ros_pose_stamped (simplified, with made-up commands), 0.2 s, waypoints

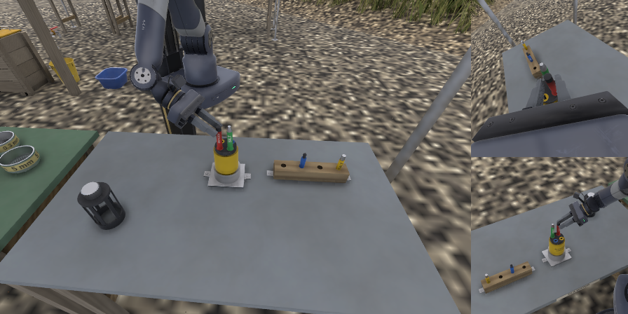R 415 -319 209, 81 24 -53, 29 -96 0, 25. Base. Camera 768 -693 582, -44 58 -69, 80 59 -1
pose: {position: {x: 0.4153, y: -0.3194, z: 0.2086}, orientation: {x: -0.865, y: -0.128, z: -0.481, w: 0.068}}
gripper: {position: 0.0245}
base: {forward: 0.0000, left: 0.0000, turn_left: 0.000}

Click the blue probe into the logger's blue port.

pose: {position: {x: 0.3941, y: -0.3252, z: 0.2455}, orientation: {x: -0.865, y: -0.125, z: -0.481, w: 0.067}}
base: {forward: -0.0001, left: 0.0002, turn_left: 0.000}
